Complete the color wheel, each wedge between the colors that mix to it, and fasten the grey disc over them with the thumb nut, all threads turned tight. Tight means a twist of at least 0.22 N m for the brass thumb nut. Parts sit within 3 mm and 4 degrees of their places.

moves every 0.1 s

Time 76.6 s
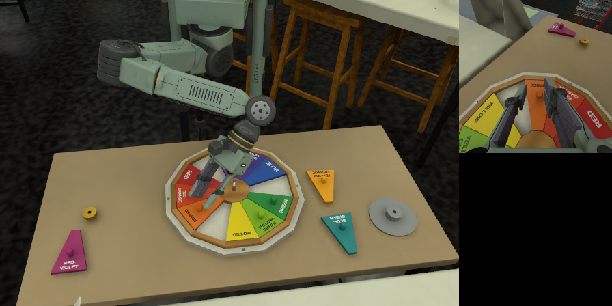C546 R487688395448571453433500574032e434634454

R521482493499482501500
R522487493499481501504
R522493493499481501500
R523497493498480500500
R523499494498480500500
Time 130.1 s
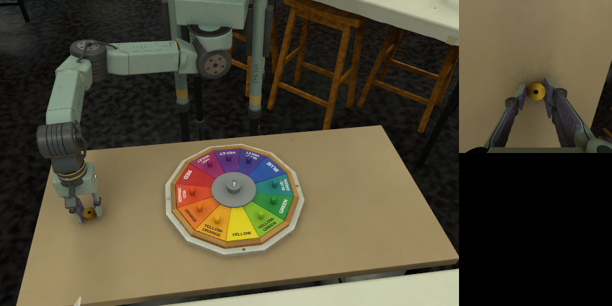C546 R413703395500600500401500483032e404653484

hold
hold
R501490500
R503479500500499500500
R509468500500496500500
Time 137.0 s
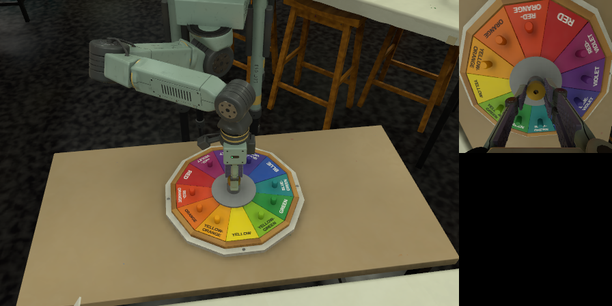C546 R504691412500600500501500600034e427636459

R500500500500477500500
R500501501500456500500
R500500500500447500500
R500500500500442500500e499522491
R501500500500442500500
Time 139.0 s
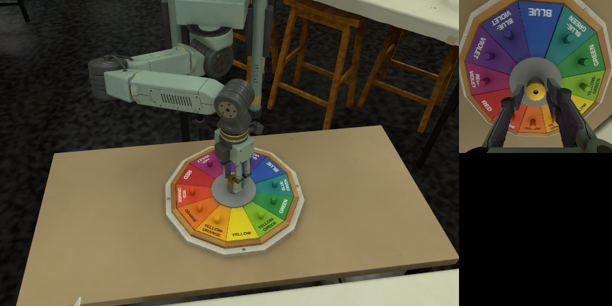C546 R504691412501600500573499431042e425647456

R500500500500441500500e501496501
R500500500500442500500
R500500500499442500500e500502499
R501500500499443500500e501498500
R500500500500443500500
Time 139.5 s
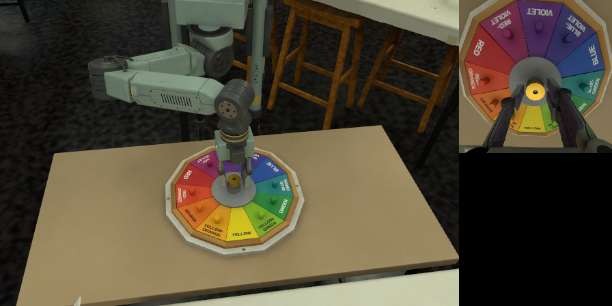C546 R504691412501600500596499529042e426647456

R500500500500449501500
R500500500500458500500
R500500500500475500500
hold
hold
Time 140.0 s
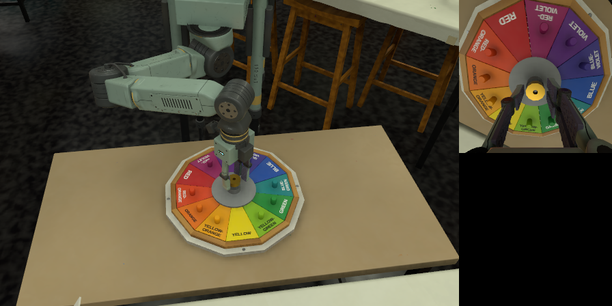C546 R504691412501600500571499571042e426651454

R500501500500500500500
hold
R500500500500503500480
R500500500500516500500
R500500500500532500500e499487505
R500500500500545500500
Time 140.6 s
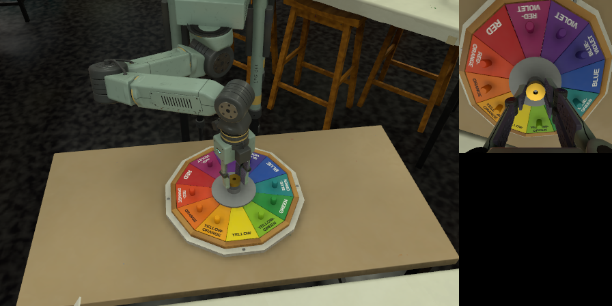C546 R504691412500600500589500546032e426649455

R500499500500553500500
R500500500500556500500
R500500499500556500500
R500500499500557500500
R500500499500557500500e501488505
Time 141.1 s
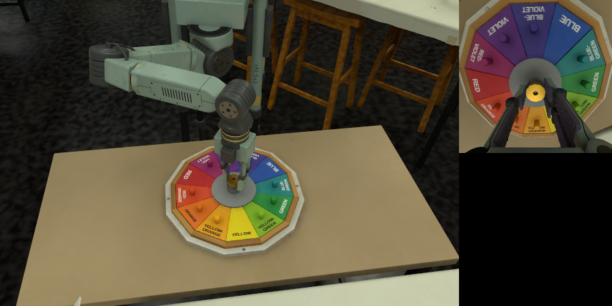C546 R504691413500600500586500449031e426639458

R499500499500558500500e500494503
R499500499500557500500e500495502
R499500499500557500500e499499501
R499500499500558500500e499499501
R498500500500558500500e499503500
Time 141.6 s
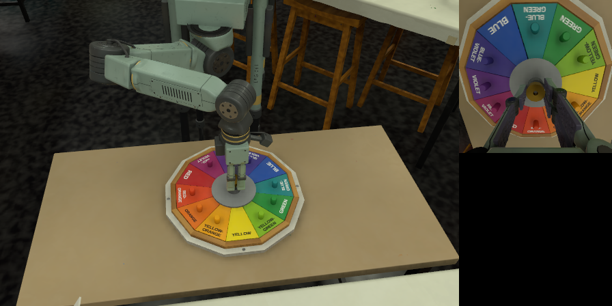C546 R504691412501600500500500400031e427637459

R498500500500558500500e499501501
R498500500501557500500e499504499
R498500501501558500500
R498500501501557500500e500500500
R498500502501557500500e500500500
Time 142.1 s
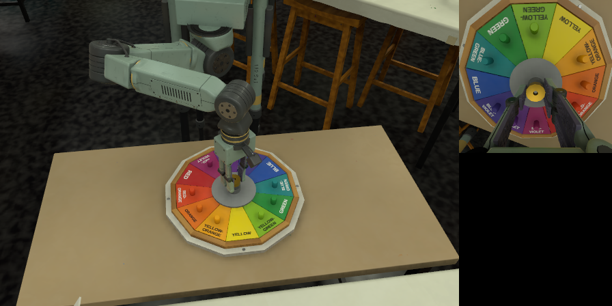C546 R504691412501600499414500450031e426637459

R499500502501556500500e499505498
R499500502501557500500e501499500
R499500502501557500500e500500500
R499500502501558500500e500499501
R500500502501556499500e499504499
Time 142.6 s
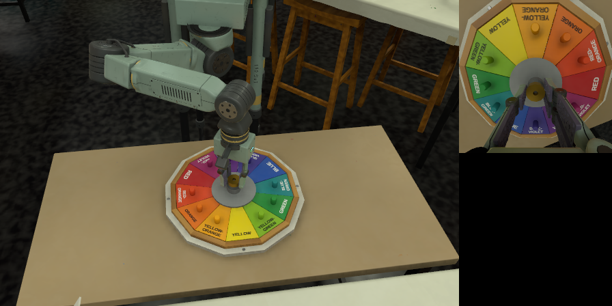C546 R503691412500600499412500548031e426637459

R500500502501557499500e500501500
R501500502501558499500e499503499
R501500502501555499500e500502499
R501500502501549499500
R501500501501539499510
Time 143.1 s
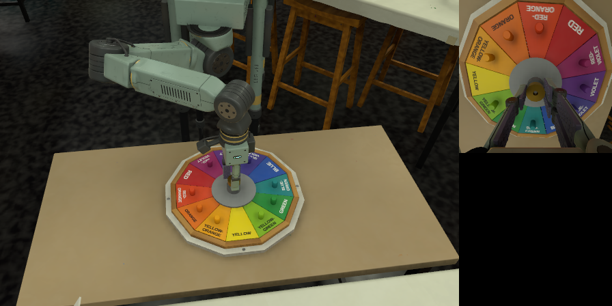C546 R503691412500600500490500599031e426637460

R502500501500509499500
R501500501500477500500e498512495
R500500500500456500500
R500500500500446500500
R500500500500443500500
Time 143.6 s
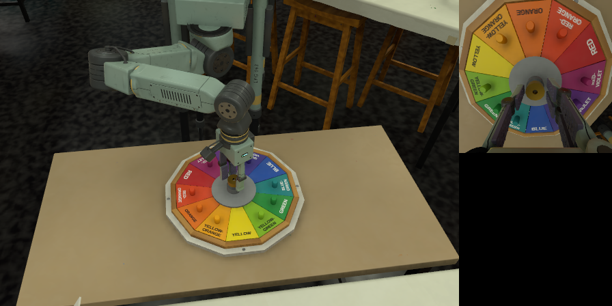C546 R504691412501600500438500578041e426641458

R500500500500443500500
R500500500500443500500
R500500500499443500500e500504499
R500500500499443500500
R500500500499443501500e500500500
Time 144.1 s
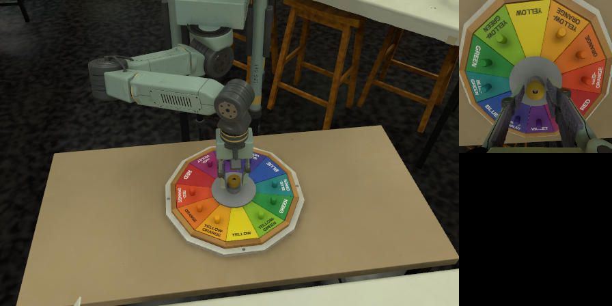C546 R504691412501600500401501486041e425647456

R500500500500443500500e500499500
R500500500500443500500e500500500
R500500500500442500500e500497501
R500500500500443500500
R500500500500442500500e500500500
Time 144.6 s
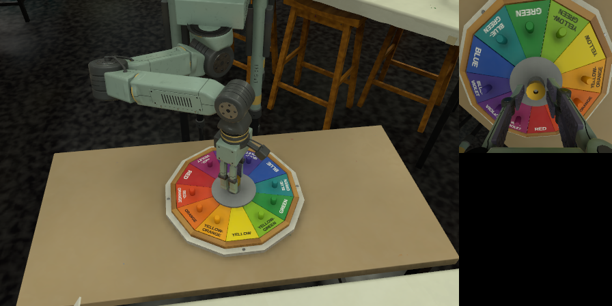C546 R504691412501600500461501408041e426647455

R500501500499442500500e500498501
R500500500499442500500e500500500
R500499500500443500500e500497501
R500500500500443500500
R499500500499442500500e500501500
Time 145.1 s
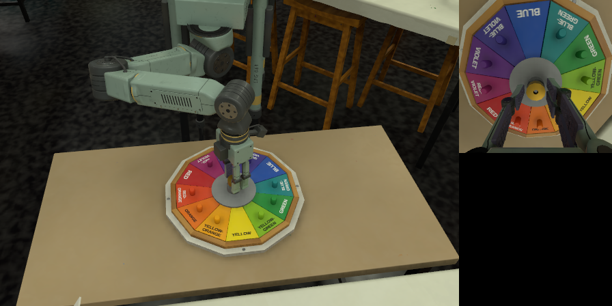C546 R504691412501600500561500421041e426647455

R500500500500443500500e500499500
R500500500500443501500e501500499
R500500500500443500500e500497501
R500501500500442500500
R500500500499442500500e500500500
